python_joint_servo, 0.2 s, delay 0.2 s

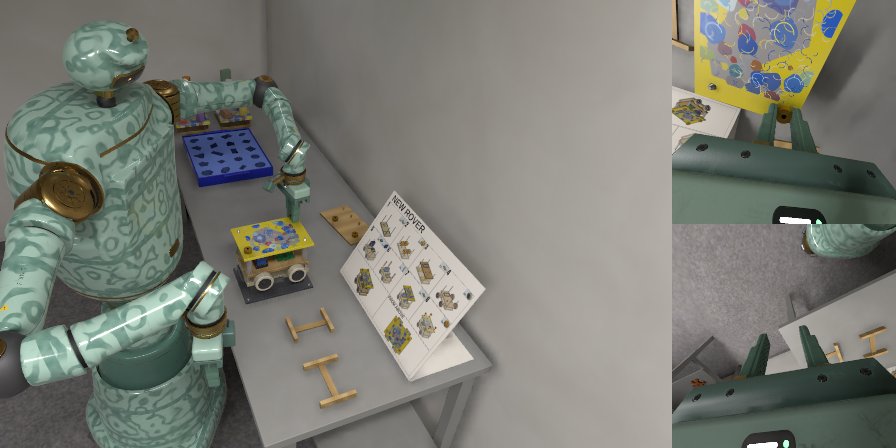R joints 47 75 -42 122 120 -118 66, 373 -368 223, 1 0 -100, -26 97 0, 42. L joints 89 49 -97 115 111 -97 135, 418 207 179, 0 0 -100, -62 79 0, 19. Torso joints 367. Base. Camera 619 -930 1008, -5 80 -59, 99 11 6
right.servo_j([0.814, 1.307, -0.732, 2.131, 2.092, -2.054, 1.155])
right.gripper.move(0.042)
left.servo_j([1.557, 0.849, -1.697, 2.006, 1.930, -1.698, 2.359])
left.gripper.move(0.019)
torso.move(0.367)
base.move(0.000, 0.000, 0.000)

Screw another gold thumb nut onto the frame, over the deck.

left.servo_j([1.490, 0.852, -1.616, 2.005, 1.929, -1.759, 1.563])
left.gripper.move(0.010)
